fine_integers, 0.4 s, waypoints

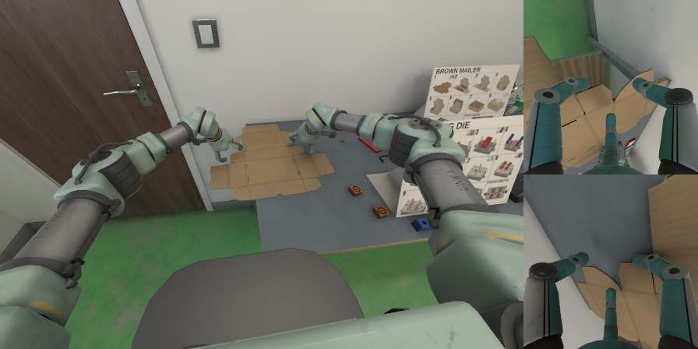R 740 -291 36, 53 -8 -84, -55 72 -41, 72, tips 0 -44 147, 36 25 146, -38 22 146. L 728 40 37, 43 -25 -87, 84 45 29, 72, tips 0 44 147, 38 -21 147, -38 -22 147. Base. Head -8 48. Camera 105 -12 560, 66 -9 -75, -14 -99 0
74001,-29097,3598,-9406,24482,-3761,7187,0,-4421,14680,3600,2527,14635,-3758,2212,14620,72758,4046,3734,14202,22009,412,7150,0,4407,14651,3794,-2144,14690,-3793,-2152,14692,0,0,0,-1396,8364

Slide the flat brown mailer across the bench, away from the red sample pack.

72111,-28628,3329,-10917,23765,-2716,7891,0,-4439,14677,4324,3391,14742,-3809,2249,14612,70837,3327,2996,14434,21847,301,7156,0,4452,14649,3831,-2154,14695,-3830,-2163,14696,-5,7,-1,-1389,8361
